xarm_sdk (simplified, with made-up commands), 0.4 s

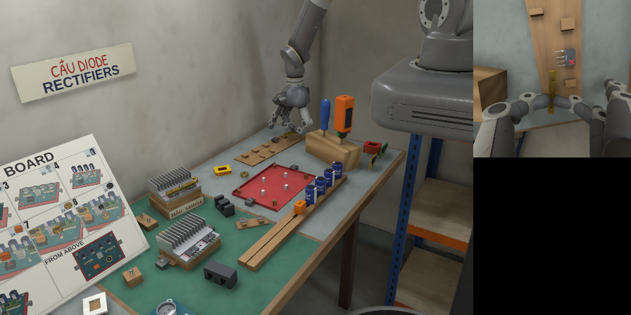R 573 -325 40, 0 0 -100, 95 -32 0, 5, tips 0 -16 158, 30 103 173, 0 12 160, -30 95 176. Base. Camera -41 796 570, 56 -70 -44, -80 -60 -7
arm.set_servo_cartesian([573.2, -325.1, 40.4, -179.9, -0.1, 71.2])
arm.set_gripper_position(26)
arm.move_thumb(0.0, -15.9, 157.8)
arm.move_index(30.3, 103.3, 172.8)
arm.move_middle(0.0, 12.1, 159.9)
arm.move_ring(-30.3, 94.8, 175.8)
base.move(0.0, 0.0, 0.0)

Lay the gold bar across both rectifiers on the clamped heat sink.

arm.set_servo_cartesian([573.3, -324.1, 46.2, -179.9, -0.1, 71.2])
arm.set_gripper_position(0)
arm.move_thumb(0.0, -12.0, 155.6)
arm.move_index(30.3, 106.4, 171.1)
arm.move_middle(0.0, 6.2, 156.9)
arm.move_ring(-30.3, 94.5, 175.9)
